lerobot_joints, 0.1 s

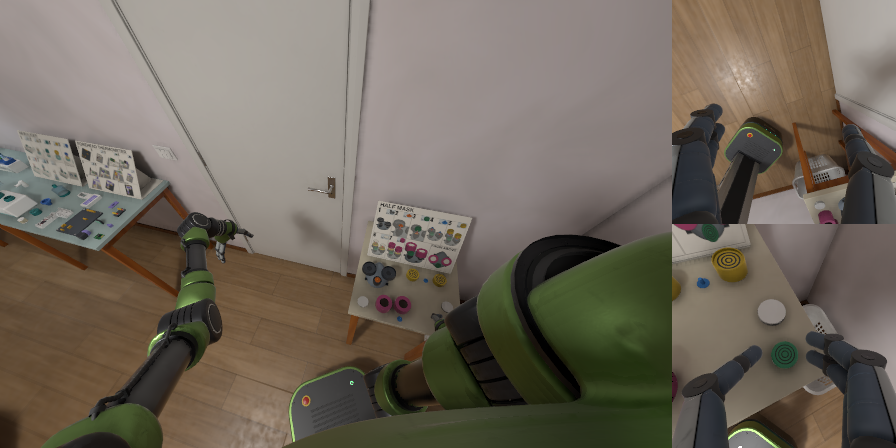R joints 90 -17 85 52 -71 16, 207 -540 866, 31 -59 -74, -80 -59 14, 48, tips 0 -33 146, 12 32 147, -12 32 147. L joints 6 35 55 38 -71 110, 717 222 1031, 5 0 -100, 55 -84 3, 126, tips 0 75 145, 12 -74 147, -12 -74 147. Torso joints 833. Base. Camera 106 -23 1833, 59 -19 -79, -30 -95 0
{"right_j1.pos": 90.0, "right_j2.pos": -17.2, "right_j3.pos": 85.1, "right_j4.pos": 52.1, "right_j5.pos": -71.3, "right_j6.pos": 16.1, "right_grip.pos": 38, "right_thumb_x.pos": 0.0, "right_thumb_y.pos": -33.1, "right_thumb_z.pos": 145.5, "right_index_x.pos": 11.5, "right_index_y.pos": 31.9, "right_index_z.pos": 146.5, "right_middle_x.pos": -11.5, "right_middle_y.pos": 31.7, "right_middle_z.pos": 146.6, "left_j1.pos": 5.9, "left_j2.pos": 35.0, "left_j3.pos": 55.1, "left_j4.pos": 37.6, "left_j5.pos": -70.8, "left_j6.pos": 109.9, "left_grip.pos": 100, "left_thumb_x.pos": 0.0, "left_thumb_y.pos": 75.2, "left_thumb_z.pos": 145.4, "left_index_x.pos": 11.5, "left_index_y.pos": -74.1, "left_index_z.pos": 146.5, "left_middle_x.pos": -11.5, "left_middle_y.pos": -74.1, "left_middle_z.pos": 146.5, "t1.pos": 833.4, "forward.pos": 0.0, "left.pos": 0.0, "turn_left.pos": 0.0}

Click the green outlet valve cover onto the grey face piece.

{"right_j1.pos": 89.7, "right_j2.pos": -16.0, "right_j3.pos": 82.4, "right_j4.pos": 52.5, "right_j5.pos": -70.2, "right_j6.pos": 15.0, "right_grip.pos": 38, "right_thumb_x.pos": 0.0, "right_thumb_y.pos": -33.6, "right_thumb_z.pos": 145.5, "right_index_x.pos": 11.5, "right_index_y.pos": 32.0, "right_index_z.pos": 146.5, "right_middle_x.pos": -11.5, "right_middle_y.pos": 32.4, "right_middle_z.pos": 146.5, "left_j1.pos": 5.9, "left_j2.pos": 35.0, "left_j3.pos": 55.1, "left_j4.pos": 37.6, "left_j5.pos": -70.8, "left_j6.pos": 109.9, "left_grip.pos": 100, "left_thumb_x.pos": 0.0, "left_thumb_y.pos": 75.2, "left_thumb_z.pos": 145.4, "left_index_x.pos": 11.5, "left_index_y.pos": -74.1, "left_index_z.pos": 146.5, "left_middle_x.pos": -11.5, "left_middle_y.pos": -74.1, "left_middle_z.pos": 146.5, "t1.pos": 833.4, "forward.pos": 0.0, "left.pos": 0.0, "turn_left.pos": 0.0}
